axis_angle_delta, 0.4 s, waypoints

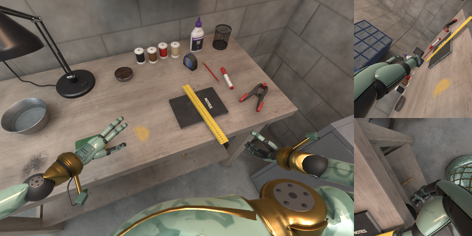R 264 -355 47, 94 29 -18, -18 -5 -98, 55, tips 13 5 104, 17 73 106, 4 73 105. L 386 95 93, 37 -31 -88, -49 74 -46, 41, tips 58 -73 73, 28 -122 78, 5 -131 82. Camera 118 -25 590, 50 -18 -85, -35 -94 0

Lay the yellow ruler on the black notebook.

done
